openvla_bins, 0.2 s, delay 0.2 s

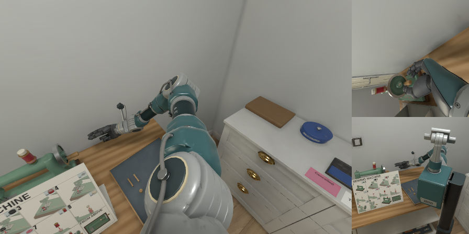R -405 96 711, -81 41 -43, -47 0 88, 33, tips 15 23 125, 24 71 125, 6 71 125, -10 40 66, -21 39 59. Base. Head -80 43. Camera 753, 0 -73 -68

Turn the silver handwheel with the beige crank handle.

done
